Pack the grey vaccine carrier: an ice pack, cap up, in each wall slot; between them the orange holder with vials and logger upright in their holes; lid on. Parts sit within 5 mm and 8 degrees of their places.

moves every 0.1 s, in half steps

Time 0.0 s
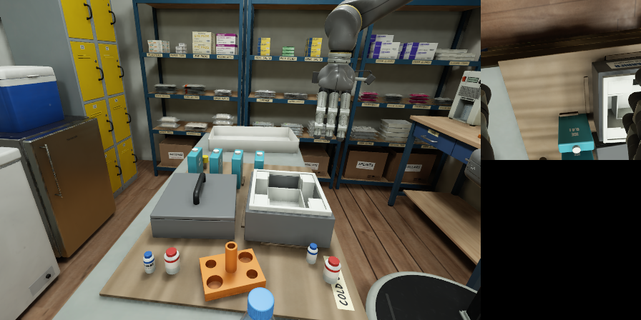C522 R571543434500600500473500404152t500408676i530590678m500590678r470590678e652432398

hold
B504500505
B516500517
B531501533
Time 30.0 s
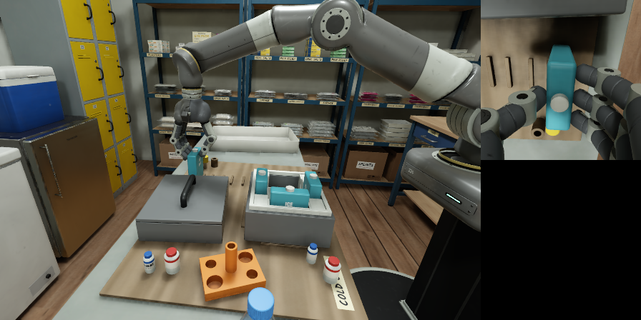C522 R466570442500600500401500510026t500473676i530523678m500523678r470522678e555478406

Rt500520493i500491497m500491497r500490497
R500502500t500519493
R501486502r500490497
R503462501i500491497
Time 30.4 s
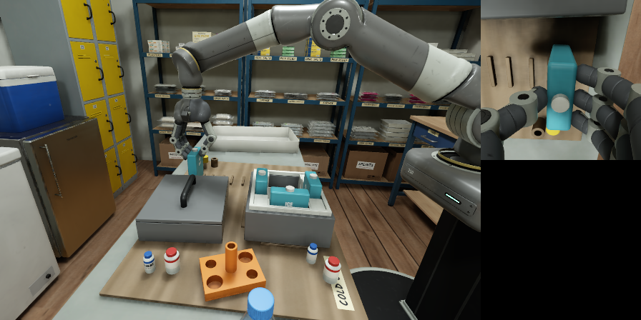C522 R466569442500600500401500510025t500475675i530523678m500523678r470522678e555478406

R513428496500492500500
R527404487500482500500
R551414476500468500500e548420475
R573436467500454500500e560408458
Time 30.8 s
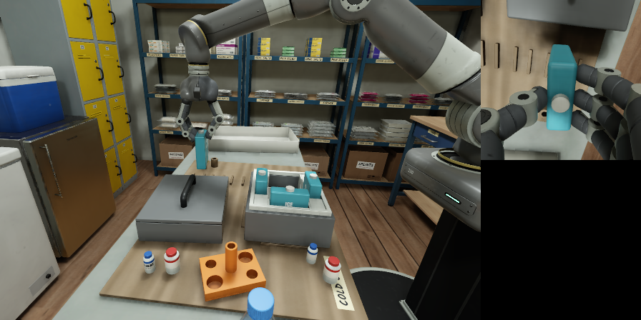C522 R474552438499600500400499491025t500475675i530523678m500523678r470522678e563465403

R589454464500446500500e574406460
R600468459500438500500
R610478456500432500500
R614480452500428500500
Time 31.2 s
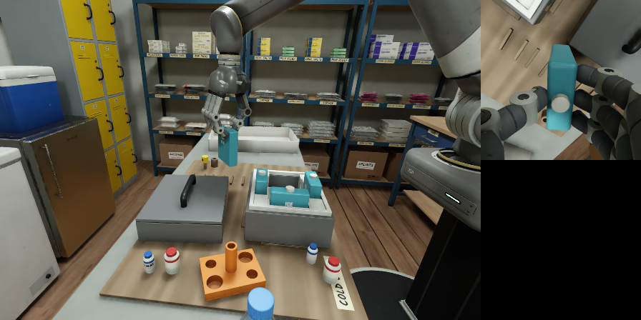C522 R497546429498600500416498445025t500475675i530523678m500523678r470522678e582445396

R618480450499424498500
R618480450499424498500
R617480448497426499500
R614484450496428497500
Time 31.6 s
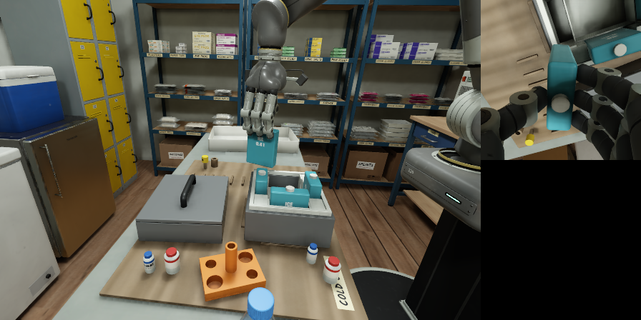C522 R523542418497600498460497408025t500475675i530523678m500523678r470522678e607432391

R600492459498436496500
R568506472499454498500
R540512485499474498500
R515508495498490496500
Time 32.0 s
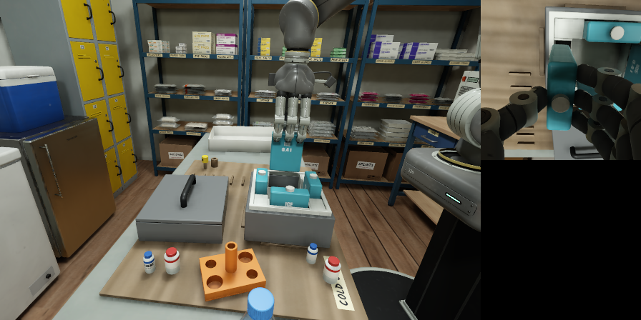C522 R536543412499600497489497401025t500475675i530523678m500523678r470522678e620428387

R502498499499498498500
hold
hold
R501506497497500499500
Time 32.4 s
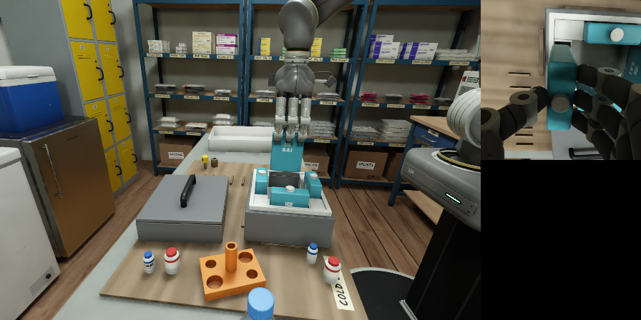C522 R537544412499600497490497401025t500475675i530523678m500523678r470522678e620428387

R501516497496498500500
R502520499
R502520499
R501524497
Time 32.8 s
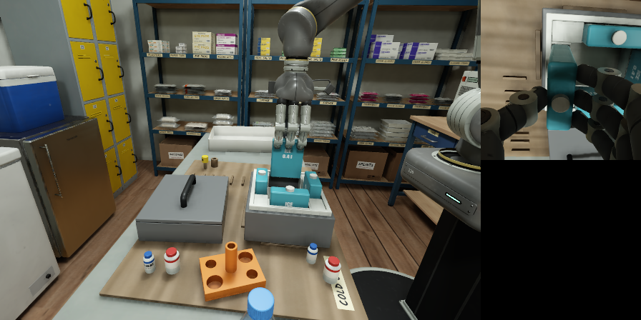C522 R537549412499600495491495401025t500475675i530523678m500523678r470522678e618428388

R499530498
R499542498
R499552498
R499552498
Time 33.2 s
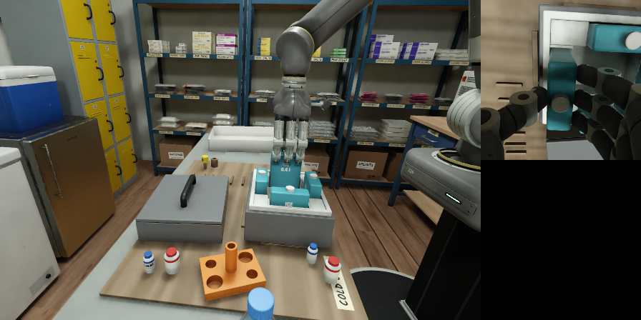C522 R537558411500600495491495401025t500475675i530523678m500523678r470522678e612430390

R502548499t500513495i500493498m500493498r500492497
R502534499t500505498i500498499m500498499r500497499
R500520500t500499500i500501500m500501500r500501500
R500508500t500499500i500501500m500501500r500501500
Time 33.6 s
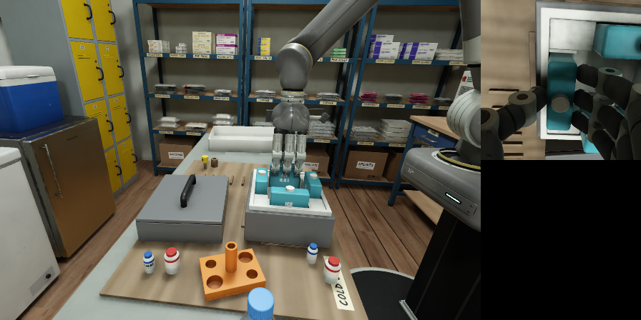C522 R536566411499600495491495401027t500473675i530524678m500524678r470523678e607431392

hold
hold
Rt500497500i500504500m500504500r500504500
R501496497t500494500i500505500m500506500r500507500
R499478498t500493500i500505500r500506500
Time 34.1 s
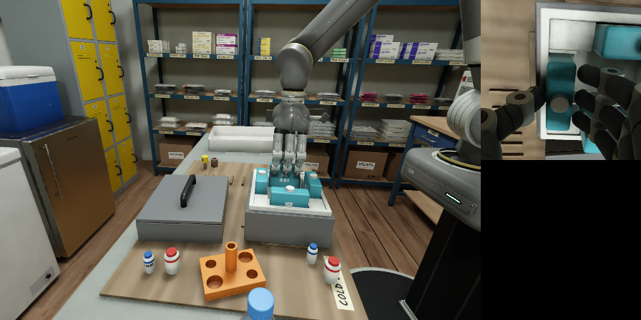C522 R537566411499600495491495401031t500471675i530526678m500526678r470526678e607431392

R500460500t500496500
R501454502t500499500
R501458502t500501500
R500474500
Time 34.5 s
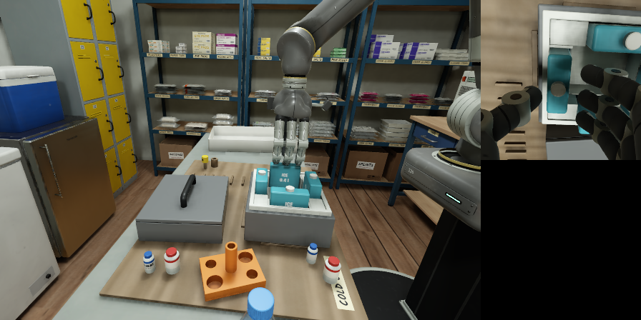C522 R537557411499600495491495401040t500467675i530530678m500530678r470530678e613429390

R500492500500500500500
hold
hold
Ri500501500m500501500
Rt500492504i500513503m500509503r500513503
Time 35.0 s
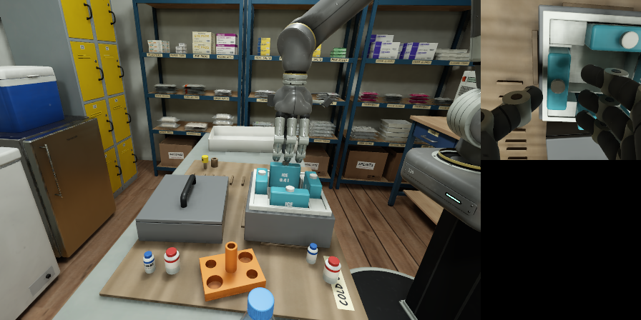C522 R537556411499600495491495401040t500467676i530531678m500531678r470531679e614429390

Rt500472507i500539504m500528505r500545503
Rt500453503i500574490m500547502r500568494
Rt500450497i500570482m500547497r500567482
Rt500467495i500546481m500533495r500543482
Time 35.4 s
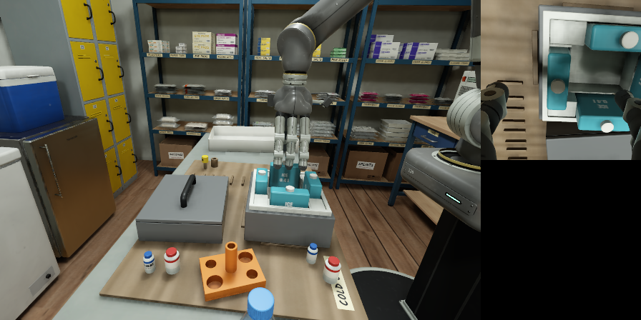C522 R537556411499600495491495401138t500420680i530606670m500581681r470604672e614429390

Ri500521487
Rt500490496i500512491r500514489
Rt500495498i500509493r500510492
R500498500t500501498m500496499
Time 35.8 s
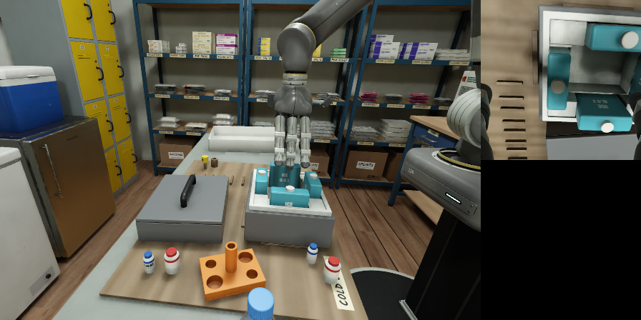C522 R537556411499600495491495401152t500409676i530624658m500590679r470623658e614429390

R500492496500504500500t500511499m500488499
R501488488500508500500t500511499
R504486476501514502500t500510499m500489499
R504488463502522504500t500508500m500488500
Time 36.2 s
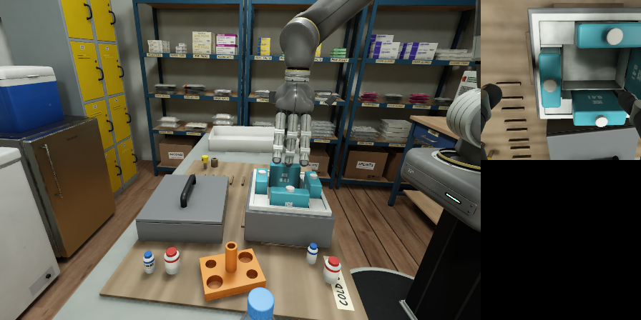C522 R537553407498600496482495402130t500422676i530625657m500575678r470625657e616429388

R508492447502530504500t500507500m500487500
R509494436502538504500t500506500m500487500
R509496431504542503500t500507500m500487500
R510498429503542501500t500507500m500487500
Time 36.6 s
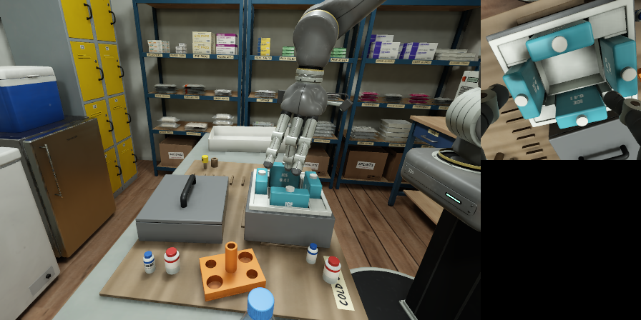C522 R539552393494600499454497411106t500429676i530625657m500558678r470625657e623427384

R507500428503542501500t500508499m500487500
R509502427504542503500t500509499m500488500
R509500427504544503500t500510500m500488500
R509500427504544503500t500510500m500488500
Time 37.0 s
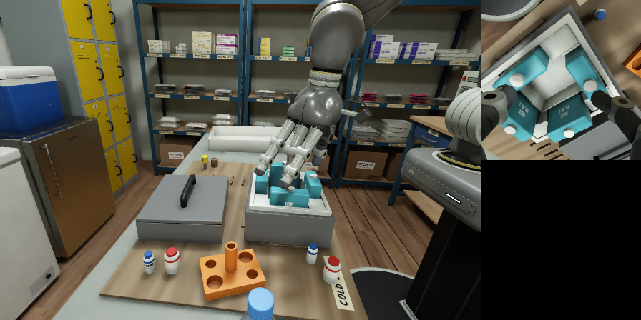C522 R541552379493600504430498428084t500438676i530625657m500545678r470625657e626427381

R507502428503544501500t500510500m500488500
R508504429503542501500t500510500m500488500
R508512429503542501500t500511500m500490500
R507524432503540501500t500512500m500495500
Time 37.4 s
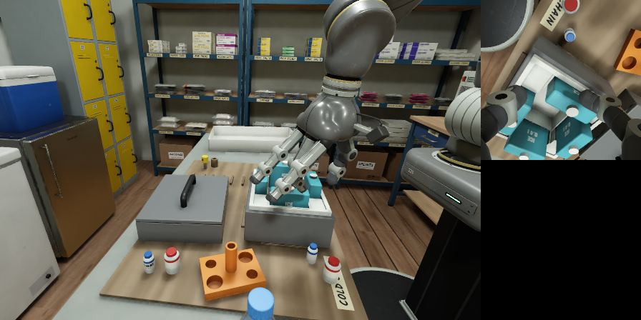C522 R543554363494599509411499455058t500449676i530625657m500531678r470625657e623427379

R505540442502534499500t500512500m500497500
R503552456502526499500t500512500
R502560472500516500500t500512500
R504562485500510500500t500501500m500499500
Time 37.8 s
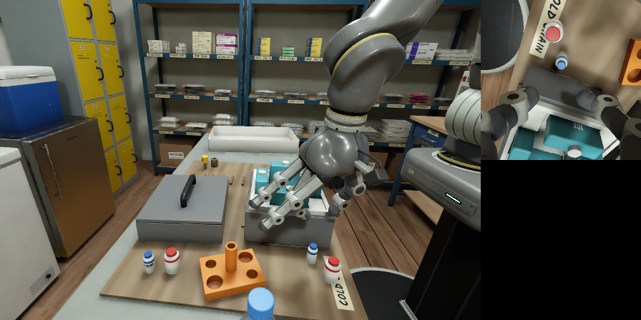C522 R544567352498599512403501476040t500464676i530625657m500528678r470625657e612430375

R502554495t500504499i500498501m500491498r500498501
R500544500t500504500i500499500m500499500r500500499
R500532500i500501499m500502501r500501499
R500522500t500504500m500504501
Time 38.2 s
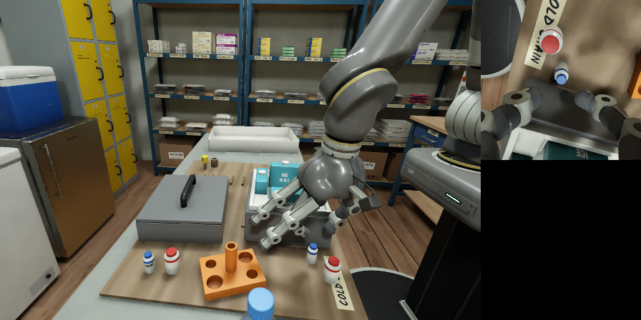C522 R544575352498599512403501477035t500467676i530624657m500526678r470624657e604432373

Rt500504499i500499501m500494498r500499501
R501502502t500502500i500500501m500501500r500500501
hold
hold
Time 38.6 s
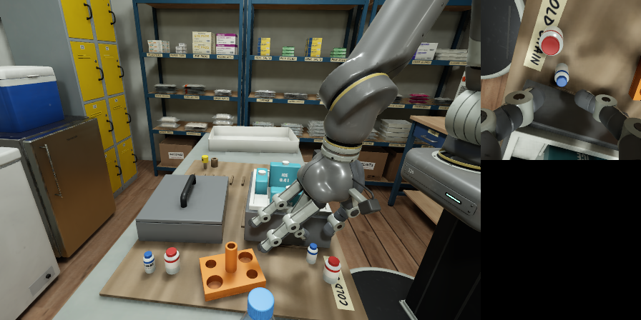C522 R544576352497599512403500477033t500470676i530624657m500527678r470625657e603433373

R500514500
R499530498498500501500t500503500m500496500
R499540498t500504500
R500544500t500504500m500495500
